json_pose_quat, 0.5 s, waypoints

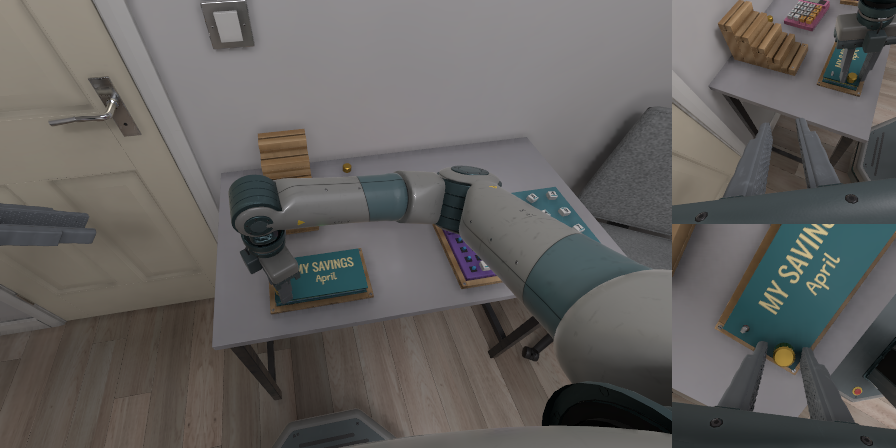R 446 49 45, 0 0 -100, -91 -41 0, 40. L 501 333 244, 35 -61 -71, -87 -50 0, 30. Base. Head -10 53. Camera 128 -10 659, 60 -11 -80, -17 -98 0
{"right": {"position": [0.446, 0.049, 0.045], "rotation": [0.001, 0.840, -0.542, -0.001], "gripper": 0.040}, "left": {"position": [0.501, 0.333, 0.244], "rotation": [0.190, 0.801, -0.463, 0.329], "gripper": 0.030}, "base": [0.000, 0.000, 0.000], "head": [-0.176, 0.917]}

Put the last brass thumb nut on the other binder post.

{"right": {"position": [0.458, 0.040, 0.071], "rotation": [-0.002, 0.896, -0.443, -0.005]}, "left": {"position": [0.501, 0.333, 0.245]}}
